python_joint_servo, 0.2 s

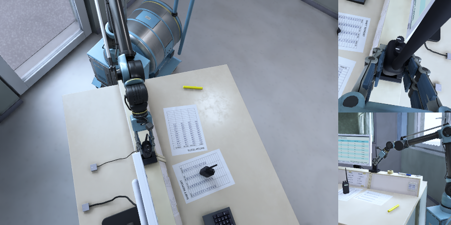R joints -49 10 107 0 48 0, 772 580 982, 43 50 -75, 75 -66 0, 39. Camera 1008 709 1983, -40 -12 -91, -53 84 12
arm.servo_j([-0.847, 0.172, 1.870, -0.005, 0.843, -0.008])
arm.gripper.move(0.039)

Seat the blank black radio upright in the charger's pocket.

arm.servo_j([-0.847, 0.179, 1.893, -0.004, 0.843, -0.008])
arm.gripper.move(0.027)
